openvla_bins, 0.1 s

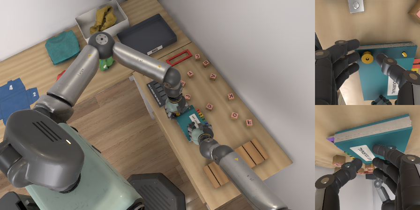R 191 106 1092, -2 -24 97, -96 27 5, 16, tips 0 -18 145, 23 16 147, 0 16 146, -23 16 147. L 100 36 1155, 15 45 88, 94 -33 1, 26, tips 0 23 145, 23 -21 146, 0 -21 146, -23 -21 147. Base. Camera 1892, -15 -45 -88

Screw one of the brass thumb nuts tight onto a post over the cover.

128 128 128 128 128 128 32 128 128 128 128 128 128 128 128 128 128 128 128 127 129 128 122 108 91 54 128 128 128 128 128 128 128 128 128 128 128 128 128 128 128
